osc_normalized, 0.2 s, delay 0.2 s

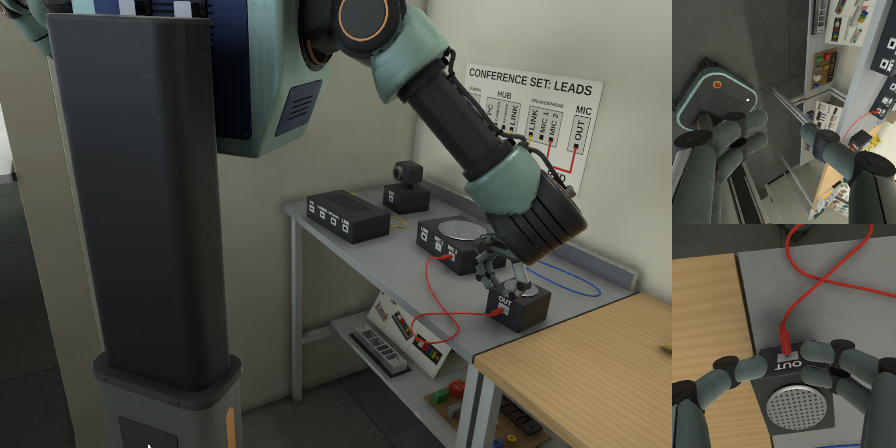R 363 -447 90, 0 0 -100, 67 74 0, 26, tips 0 -22 129, 12 21 130, -12 21 131. L 374 346 178, 13 -57 -81, 59 -62 52, 30, tips 0 24 146, 12 -23 147, -12 -23 147. Base. Camera -600 -439 608, 87 32 -39, 36 -93 3

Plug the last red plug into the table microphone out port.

[0.055, -0.040, 0.023, -0.022, -0.055, -0.424, 0.58, 0.000, 0.000, 0.000, 0.000, 0.000, 0.000, 0.000, 0.000, 0.000, 0.000, 0.000, 0.000, 0.000, 0.000, 0.000, 0.52, 0.000, 0.000, 0.000, 0.000, 0.000, 0.000, 0.000, 0.000, 0.000, 0.000, 0.000, 0.000]
